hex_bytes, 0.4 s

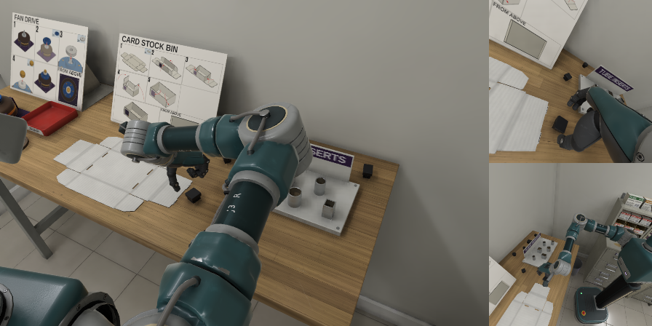R -173 635 657, -1 100 0, 70 1 72, 60, tips 15 9 124, 24 84 125, 6 84 125, -10 40 67, -21 39 60. Base. Camera 1567, -3 66 75, 100 4 0

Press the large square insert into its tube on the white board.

8008068177ED7F480D5EE800800800800800800800800800800800800800800800800800800
